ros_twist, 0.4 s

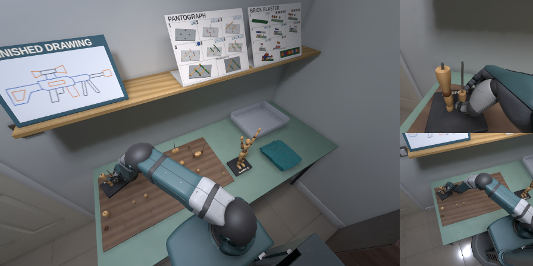R 641 406 83, 9 62 -78, 99 -13 1, 19, tips 15 24 124, 15 71 125, 6 44 73. Base. Head -28 47. Camera 11 137 947, 61 -32 -73, -46 -89 0

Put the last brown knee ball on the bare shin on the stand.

twist: {linear: {x: -0.091, y: -0.052, z: 0.104}, angular: {x: -0.15, y: -0.02, z: 0.13}}
gripper: {position: 0.019}
thumb: {thumb_x: 0.000, thumb_y: 0.000, thumb_z: 0.000}
index: {index_x: 0.000, index_y: 0.000, index_z: 0.000}
middle: {middle_x: 0.000, middle_y: 0.000, middle_z: 0.000}
cmd_vel: {linear: {x: 0.000, y: 0.000}, angular: {z: 0.000}}
head: {pan: 0.00, tilt: 0.00}
